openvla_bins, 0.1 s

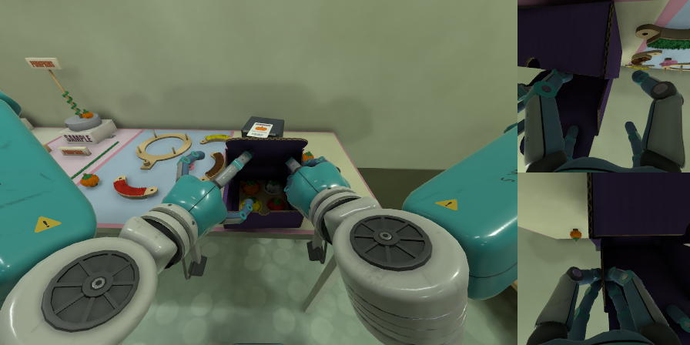R 75 -3 320, -9 -35 93, -69 -65 -31, 3, tips 0 -9 121, 6 0 122, 0 7 122, -9 0 122. L -63 13 308, 24 -36 90, -67 61 42, 113, tips 0 58 123, 62 0 123, 0 -68 121, -58 0 123. Base. Head 0 40. Camera 1096, 0 -77 -64

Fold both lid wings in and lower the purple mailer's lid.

128 128 128 128 128 128 0 128 128 128 128 128 128 128 128 128 128 128 128 123 129 124 126 139 134 255 128 128 128 128 128 128 128 129 128 128 128 128 128 128 128 128 128
